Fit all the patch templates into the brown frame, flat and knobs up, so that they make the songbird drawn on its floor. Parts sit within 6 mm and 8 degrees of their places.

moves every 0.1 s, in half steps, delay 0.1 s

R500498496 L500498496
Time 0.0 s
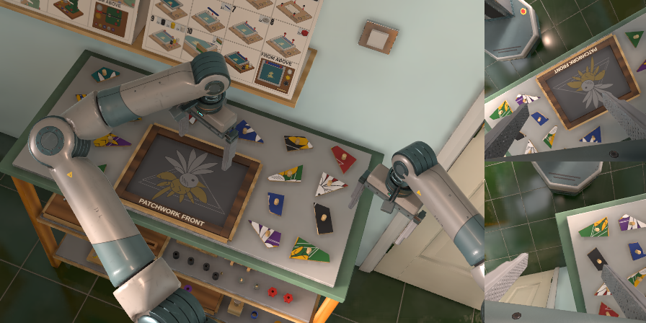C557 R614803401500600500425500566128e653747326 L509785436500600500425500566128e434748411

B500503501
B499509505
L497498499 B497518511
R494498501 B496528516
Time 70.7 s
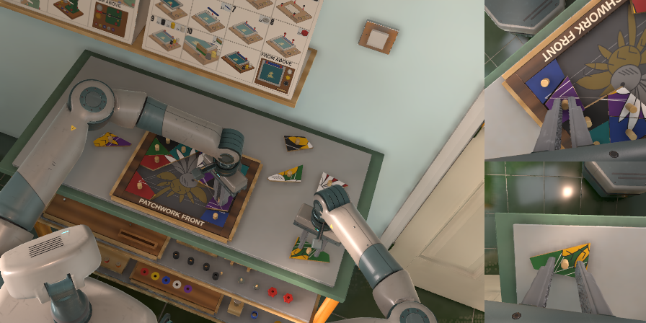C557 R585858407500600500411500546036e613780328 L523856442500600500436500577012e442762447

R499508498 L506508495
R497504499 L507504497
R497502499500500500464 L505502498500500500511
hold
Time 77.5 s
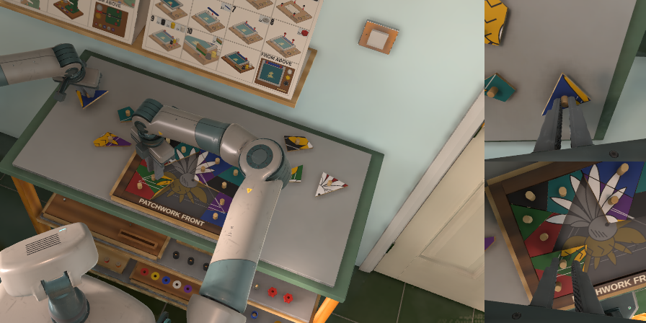C557 R477851460504600503569500427034e542760410 L420851529507593537402500518011e354765450

R647474519543484459500 L584472390500544500500
R661482526543482459500 L594482377500548500500e500484496
R667490535543484463500 L600492372500552500500e509486500
R668496541540484467500 L601496369498552501500e518488505
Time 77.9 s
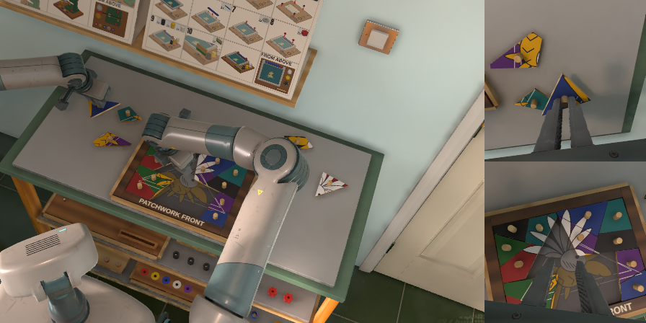C557 R498846463523594525574500433036e550750403 L432846514514593535407500538011e351762448

R666502548535486471500 L600500367498552501500e526488508
R662508554532488474500e571514464 L600498367498552501500
R661510561528490479500e584544462 L602498366499552498500
R660510564525492482500e589558460 L600496367499554498500
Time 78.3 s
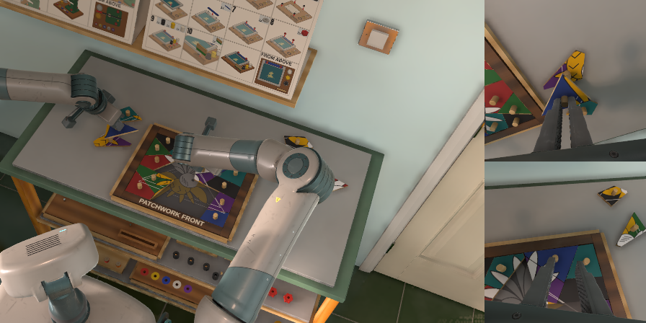C557 R525846470535582546580500439036e561749396 L448846494523593530422499562011e355759449

R660508568521494484500e589572460 L600498367499554498500
R658504574518494487500e581578461 L600498367498554501500
R655506577515494489500 L600502365498552501500
R652510581512496492500 L599504368498552501500
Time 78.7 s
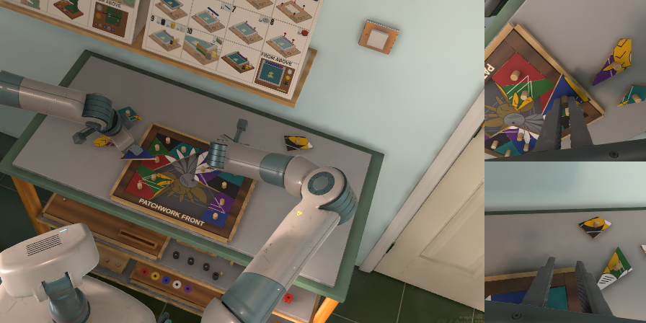C557 R550848481539573557582500443036e575758390 L464846473531593522443500582011e362757451

R645516578510498493500 L593510375499548498500
R629520573e516546497 L586514384499546498500e585506519
R605516562505498496500e504536505 L570516403499538498500
R581512549e498530510 L553514423499530498500
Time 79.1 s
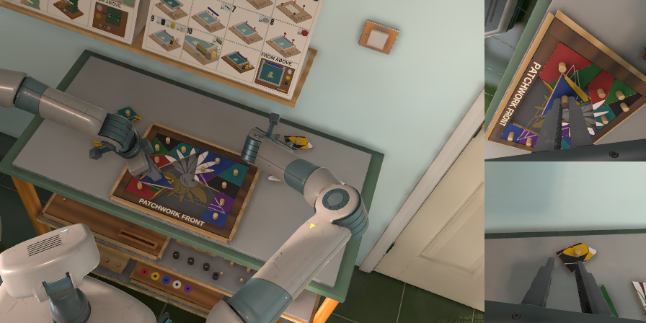C557 R573851494541568561583500444036e582767386 L479847453535593513467500594011e375757454

R550504532e497522508 L532508450
Re496514506 L515504474500510500500
L504500489500504500500
hold
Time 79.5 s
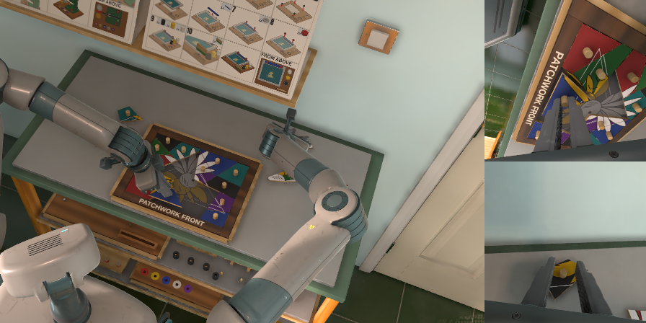C557 R584853500541567562583499445036e583770386 L486849444537593508480500598011e383757456

hold
L500498500
hold
hold
R497498499
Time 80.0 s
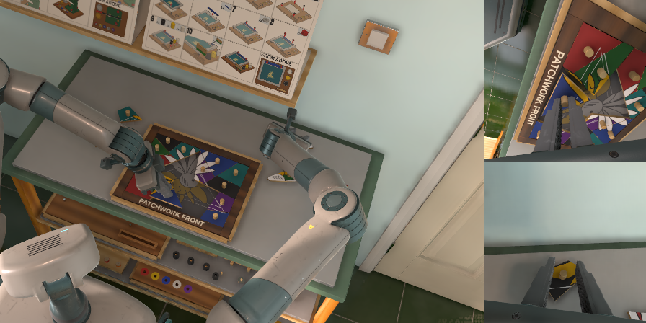C557 R584853501541567562583500445036e582770386 L486849443537593507480500598011e384757456

hold
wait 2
R499502498 L504510498
R499508498 L509520500
R500514500 L509530500
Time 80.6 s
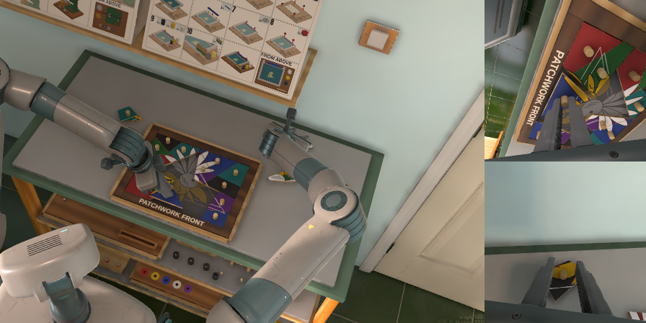C557 R583853501541567562583500445036e582770387 L487850443537593507480500598011e384758456

R500516500 L507530501
R499514498 L504526498
R499512498 L501520497
R498510496 L496512495
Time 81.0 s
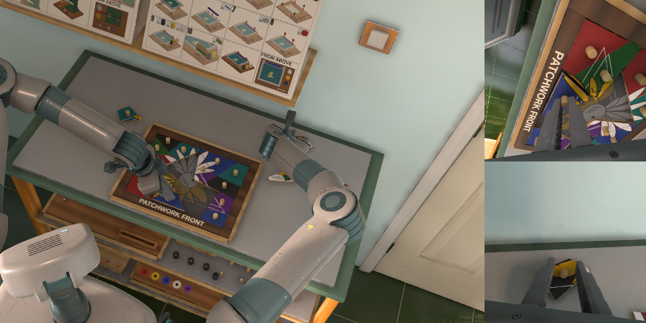C557 R584856501541567562583500445036e582772387 L488855444537593507480500598011e386761457

R499508498 L491506495
R499506498 L489504496
R499502498501500502464 L492502497500500500512
hold
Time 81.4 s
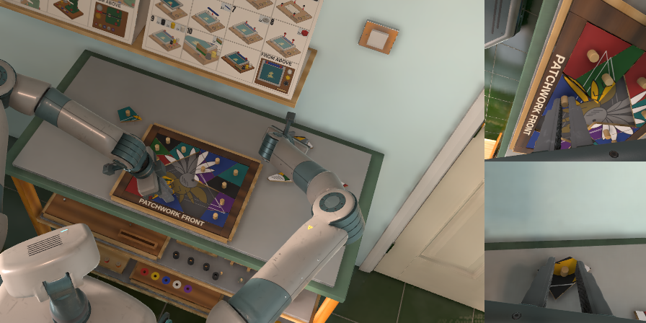C557 R584857501541567562583500445034e582774387 L487856444537593507480500598014e385762457

hold
L499500498
R499494498 L499496498
R499474498e495484502 L499474498
R496452495500498500500e498470496 L498452501500498500500
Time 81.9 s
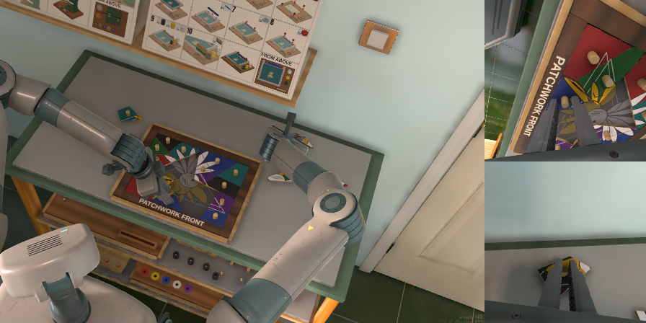C557 R584857501541567562583501445011e582774387 L487857444537593507480500598023e385763457

R481452487500484500500e516472477 L491446515500492500500
R462466473500468500500e541496455 L483454532500482500513
R440478459502444499500 L471464557500468500500
R420484448502426499500 L463472578500456500500
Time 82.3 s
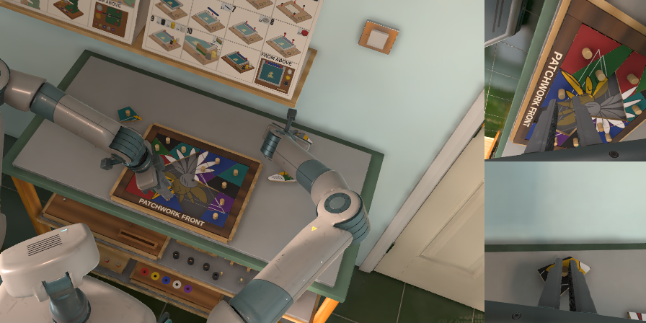C557 R581851500537567564587500450011e585770384 L486850445537593509477500597037e383758456

R404482438500410500500e569496410 L454478593500446500500e463490490
R397482432500406500500 L450486599500444500500e468494492
R416484446501424502500 L459492580500454500500
R441488461501448502500 L472496554502468499500
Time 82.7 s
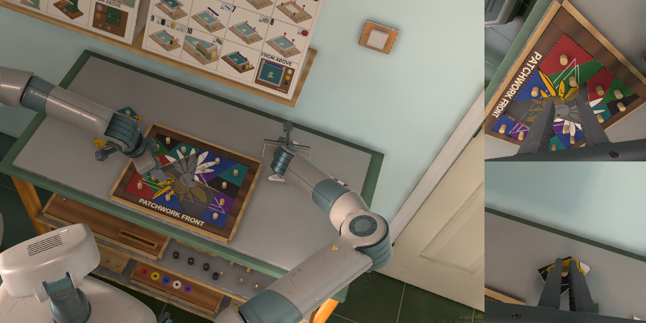C557 R568849491507567574600499491011e596769370 L479846459533593517452501588036e377756454

R463494477501466502500 L480498533503480501500
R473496484500476500500 L486500524503486501500
R477496484500480500500 L489498520500488500500
R477496484500482500500 L490498518500490500500
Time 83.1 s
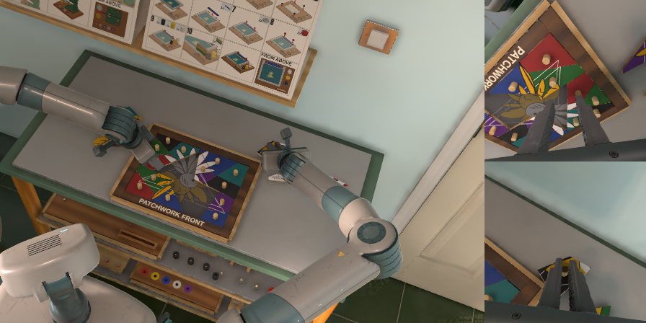C557 R560848486488567573599500516011e598765366 L476846467530593523440500580036e375756454

R477498484500482500500 L490498516500490500500
R478498486500482500500 L490498516500490500500
R480498485500482500500 L489498518500490500500
R479498483500482500500e473456519 L489498518500490500500
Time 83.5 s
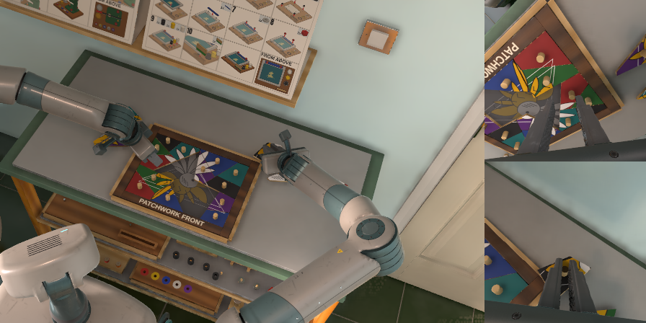C557 R557848484481567572597500526011e596761366 L474846470529593524435500576036e374756454

R477498484498482501500e473460519 L489498518500488500500
R476498485500482500500 L489498518500488500500
R473496484502480499500 L488498521500486500500
R471496480502476499500 L486498524500486500500
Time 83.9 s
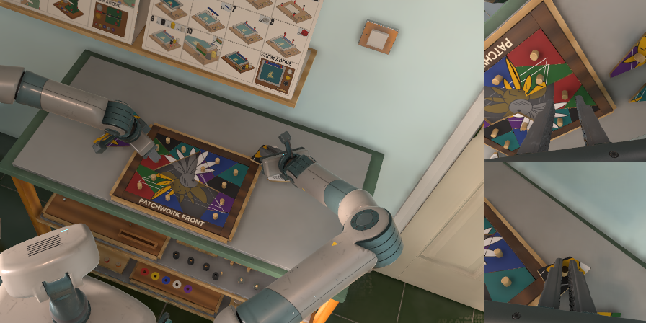C557 R554848482473567569594501535011e593755367 L473846473527593525431500572036e373756454

R472498477500474500500 L485498526502484499500
R471496476501474502500 L486498528502484499500
R471496476501472502500 L484498529500484500500
R470496476501472502500 L484498527500484500500
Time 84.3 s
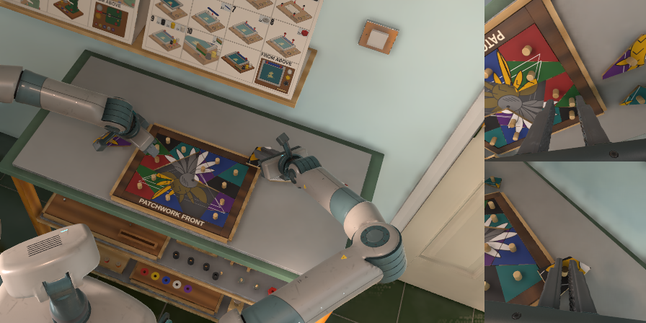C557 R550848479465567565588500547011e600766363 L471846477525593528425500566036e373757454

R470496476500472500500 L482498528500482500500e504496500
R452494467500458500500 L476498544500474500500
R432490452502438499500 L466498566500462500500
R412486436500418500500 L455500586501452502500
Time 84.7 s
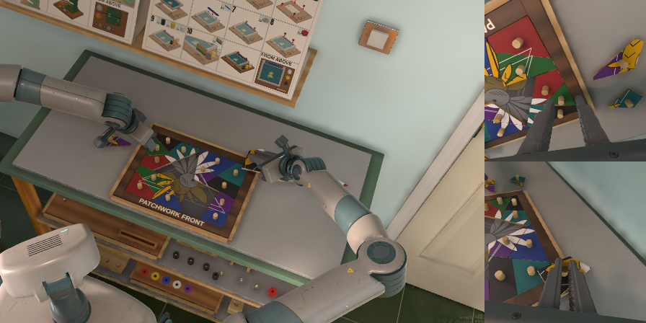C557 R545848476455567559579500561011e603776360 L468846482522593530419501558036e372756454

R399484427501406502500 L448502600501444502500
R392484421501398502500 L445506606503440501500
R389486418502396504500 L443514607502438499500e524516509
R394494420501398502500 L445522602502440499500e529520511
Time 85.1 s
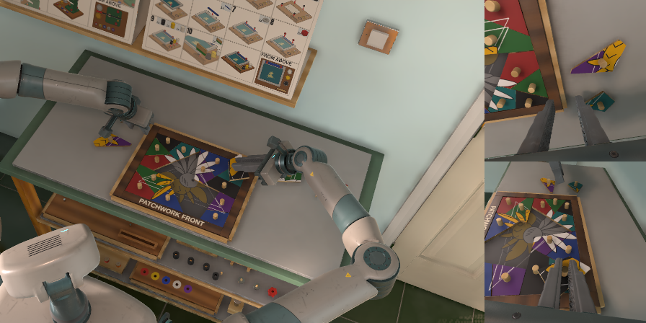C557 R531846466434568532544501590011e601787364 L461846497512593535406500533036e373758454

R400504424501404502500 L449530595502444499500e534526513
R415512433500416500500 L457532581503452501500
R432514445500432500500 L465528564503462501500
R453510460500452500500 L476520544503474501500
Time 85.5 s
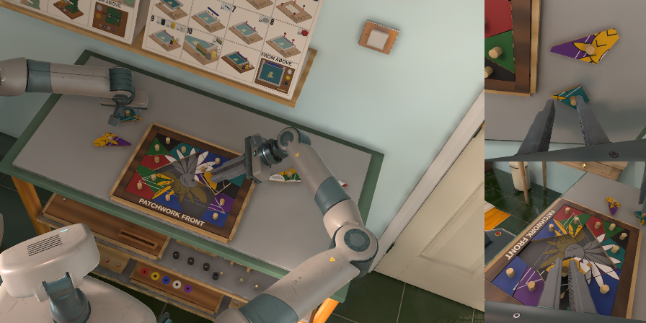C557 R515847454426567494492500600011e592792377 L453851513501593537400500502036e377761456

R473506475500472500500
L493502510
L498498501500498500500
hold
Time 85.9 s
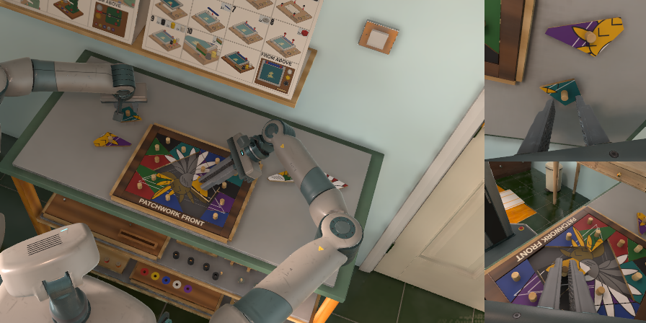C557 R509848449429567478471500596011e586793384 L450854519497593537400500491036e380763457

L499498498
hold
R497504499 L499502498
R495516498 L500508500
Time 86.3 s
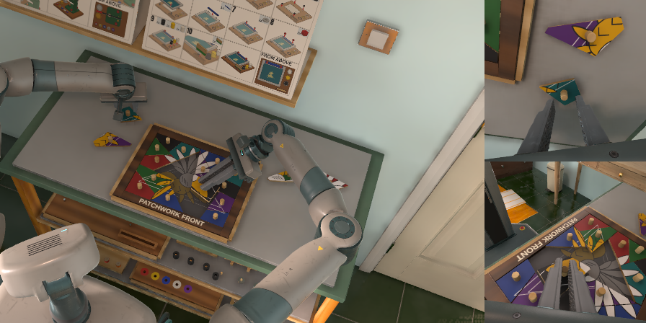C557 R509848449429567478471500596011e586794384 L450854519497593537400500491036e380763457

R494526496 L501512502
R495532498 L501516502
R497528497 L500516500
R497524499 L500514500
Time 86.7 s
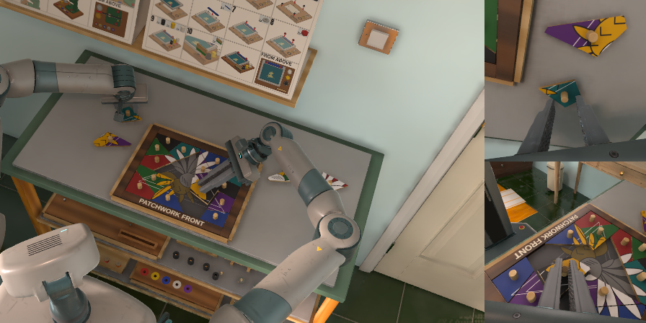C557 R508852449429567478471500596011e586796384 L450856519497593537400500491036e380765457

R501516497 L499512498
R506510499 L499508498
R509506500 L499506498
hold
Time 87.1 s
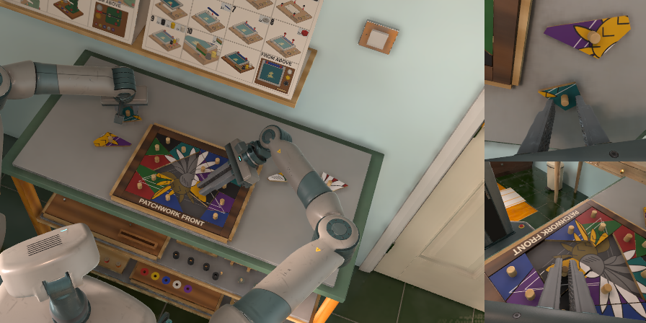C557 R509855449429567478471500596011e586798384 L450858519497593537400500491036e381766458

R502502499500500500512 L501502497500500500464
hold
R499500498
hold
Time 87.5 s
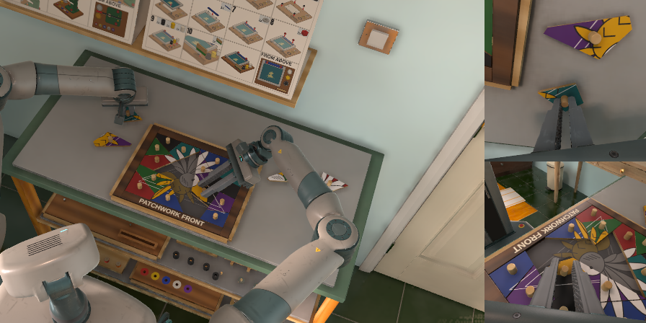C557 R509856449429567478471501596023e585798384 L450859519497593537400500491012e381767458

R499484498 L499486498
R499460498 L499462498e503480497
R506446495501502497500 L505446491500510500500
R522450490504504494500 L514448478500528500500
R541462484503508488513 L528460459500554500500
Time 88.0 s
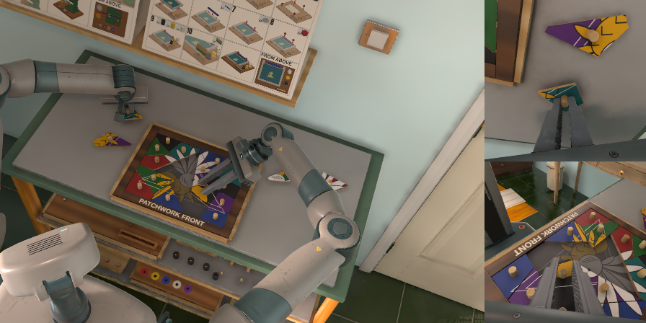C557 R509852450429567478471500596023e586796384 L450855519497593537400500492012e380764457

R562470481505512482500 L542472442500578500500
R579476480505514478500e540452453 L553478428500600500500e451498489
R591482479506516473500 L557484417499612498500e452508491
R599488482507516471500 L561488411499620498500e460516494
